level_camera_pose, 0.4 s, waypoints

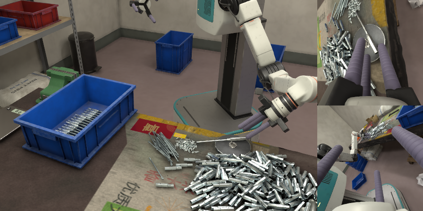R -58 432 1607, 26 7 -96, -96 -11 -27, 116. L 292 660 871, -75 66 -1, 32 38 87, 34. Camera 1378, -1 53 85, 100 2 0
R485608652526507404404489473116 L573665468425566499532538587034

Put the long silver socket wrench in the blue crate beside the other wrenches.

R486608652526507404404488473116 L569671467425566500533538587034
